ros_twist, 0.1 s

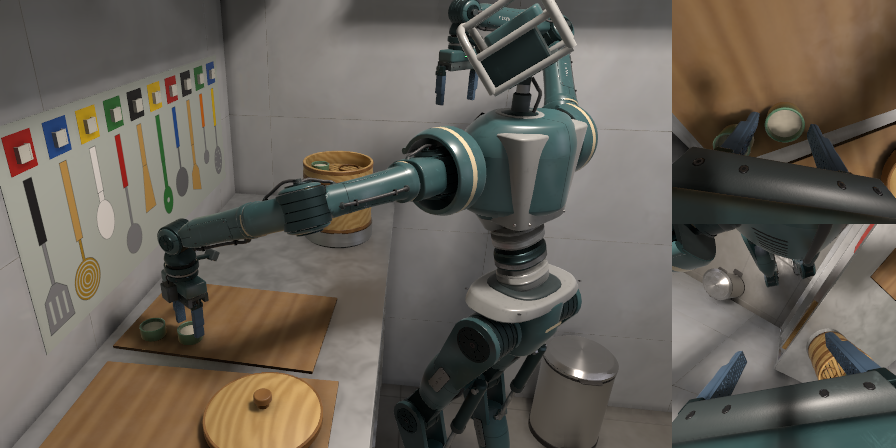R 277 -79 451, 0 0 -100, 0 100 0, 110. L 304 686 45, -1 0 -100, -99 -12 1, 68. Base. Camera -636 999 711, 73 -55 -41, -60 -80 1

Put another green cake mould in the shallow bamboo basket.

right_twist: {linear: {x: 0.000, y: 0.000, z: 0.000}, angular: {x: 0.00, y: 0.00, z: 0.00}}
right_gripper: {position: 0.110}
left_twist: {linear: {x: 0.002, y: 0.003, z: -0.017}, angular: {x: -0.01, y: 0.01, z: -0.04}}
left_gripper: {position: 0.046}
cmd_vel: {linear: {x: 0.000, y: 0.000}, angular: {z: 0.00}}
